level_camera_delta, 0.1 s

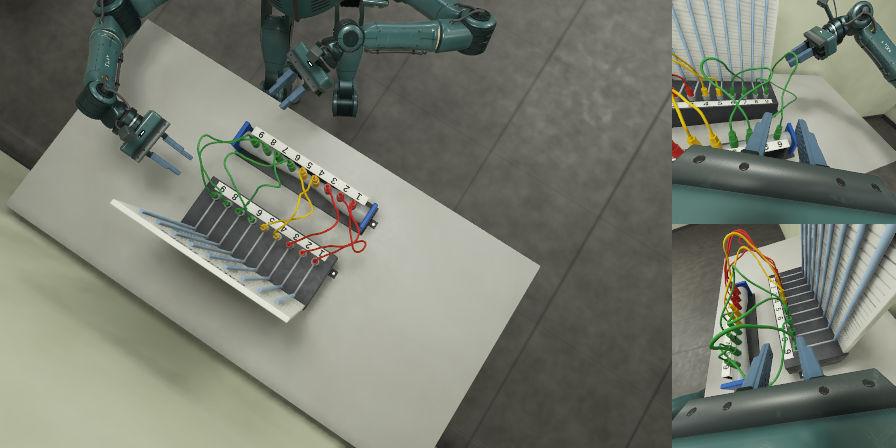R -366 941 269, 64 61 -47, -59 -1 -81, 34. L -136 928 425, -77 35 -53, -56 1 83, 34. Base. Camera 1187, 0 99 13, 100 0 0

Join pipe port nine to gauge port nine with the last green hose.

R512472536500502500500 L545466517508505488500 B500500500
